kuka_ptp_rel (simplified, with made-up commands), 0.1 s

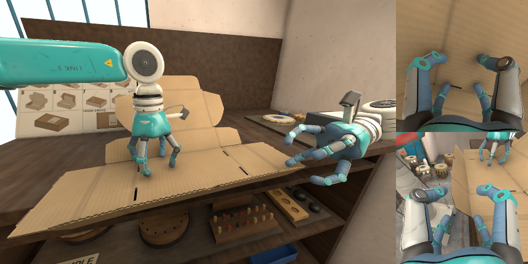R joints 33 66 -42 94 -36 70 -140, 397 -235 54, -18 93 -31, 74 -9 -67, 66, tips 0 -40 123, 40 0 124, 0 40 123, -40 0 123. L joints 76 29 -67 88 -104 91 -31, 475 72 15, 1 0 -100, -22 -98 0, 66, tips 0 40 123, 40 0 123, 0 -40 123, -40 0 123. Torso joints 333. Base. Head -5 21. Camera 169 -8 203, 93 -7 -35, -8 -100 0

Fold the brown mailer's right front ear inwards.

R: PTP_REL {A1 1.52, A2 -1.44, A3 -0.55, A4 -0.43, A5 -0.81, A6 -0.69, A7 1.36}
R: GRIP(66.1)
L: GRIP(63.8)
